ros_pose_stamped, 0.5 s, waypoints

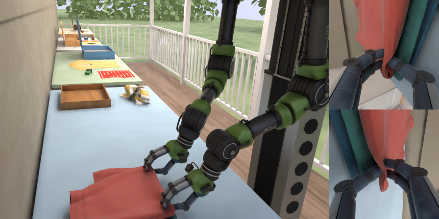R 489 50 59, 87 0 -49, 49 0 87, 2, tips 0 -12 142, 12 7 146, -12 7 147. L 489 251 59, 87 0 -50, -50 0 -87, 1, tips 0 13 142, 12 -5 146, -12 -6 147. Base. Camera 729 900 598, -30 -89 -34, -95 31 4
right_pose: {position: {x: 0.4894, y: 0.0505, z: 0.0593}, orientation: {x: 0.611, y: 0.612, z: 0.356, w: 0.355}}
right_gripper: {position: 0.0020}
right_thumb: {thumb_x: 0.0000, thumb_y: -0.0121, thumb_z: 0.1423}
right_index: {index_x: 0.0115, index_y: 0.0066, index_z: 0.1457}
right_middle: {middle_x: -0.0115, middle_y: 0.0073, middle_z: 0.1467}
left_pose: {position: {x: 0.4889, y: 0.2509, z: 0.0592}, orientation: {x: -0.613, y: 0.610, z: -0.355, w: 0.355}}
left_gripper: {position: 0.0012}
left_thumb: {thumb_x: 0.0000, thumb_y: 0.0129, thumb_z: 0.1423}
left_index: {index_x: 0.0115, index_y: -0.0050, index_z: 0.1464}
left_middle: {middle_x: -0.0115, middle_y: -0.0057, middle_z: 0.1468}
base: {forward: 0.0000, left: 0.0000, turn_left: 0.000}

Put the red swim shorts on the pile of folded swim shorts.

right_pose: {position: {x: 0.4832, y: 0.0504, z: 0.0521}, orientation: {x: 0.610, y: 0.613, z: 0.356, w: 0.355}}
right_gripper: {position: 0.0000}
right_thumb: {thumb_x: 0.0000, thumb_y: 0.0158, thumb_z: 0.1260}
right_index: {index_x: 0.0115, index_y: -0.0179, index_z: 0.1316}
right_middle: {middle_x: -0.0115, middle_y: -0.0196, middle_z: 0.1312}
left_pose: {position: {x: 0.4826, y: 0.2509, z: 0.0521}, orientation: {x: -0.613, y: 0.610, z: -0.355, w: 0.354}}
left_gripper: {position: 0.0005}
left_thumb: {thumb_x: 0.0000, thumb_y: -0.0155, thumb_z: 0.1263}
left_index: {index_x: 0.0115, index_y: 0.0211, index_z: 0.1306}
left_middle: {middle_x: -0.0115, middle_y: 0.0210, middle_z: 0.1310}
base: {forward: 0.0000, left: -0.0001, turn_left: 0.000}
